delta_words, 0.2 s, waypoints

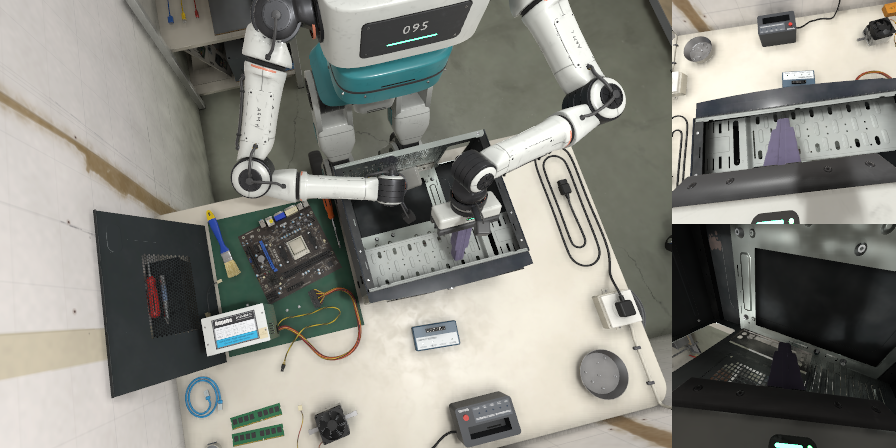R 167 1055 377, 21 88 42, -91 33 -24, 0. L 273 900 137, 12 89 -45, -97 0 -26, 0. Base. Camera 1802, -1 97 22, 100 1 0

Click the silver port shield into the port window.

R right 0 tipaway 0 L right 3 down 15 near 11 cw 2 open 1 B500500500
